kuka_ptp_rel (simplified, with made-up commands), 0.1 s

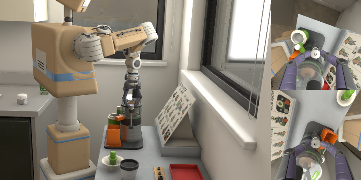R joints 104 -3 -120 95 -58 11 17, 350 -63 1013, 0 0 -100, -99 16 0, 23, tips 0 -20 146, 0 19 146. L joints 95 1 -112 66 -71 13 -32, 446 111 1012, -1 0 -100, 99 -15 -1, 23, tips 0 19 146, 0 -20 147. Torso joints 647. Base. Camera -460 -1454 1525, 49 83 -26, 86 -50 4

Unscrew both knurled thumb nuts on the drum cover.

R: PTP_REL {A1 0.92, A2 -0.69, A3 -1.34, A4 0.17, A5 1.71, A6 0.72, A7 -8.26}
R: GRIP(21.7)
R: SET_thumb({thumb_x 0.0, thumb_y -4.2, thumb_z 1.0})
R: SET_index({index_x 0.0, index_y 5.0, index_z 1.0})
L: PTP_REL {A1 -0.54, A2 0.10, A3 1.18, A4 -0.33, A5 -0.97, A6 -0.80, A7 8.16}
L: GRIP(22.2)
L: SET_thumb({thumb_x 0.0, thumb_y 4.7, thumb_z 1.0})
L: SET_index({index_x 0.0, index_y -6.4, index_z 1.1})
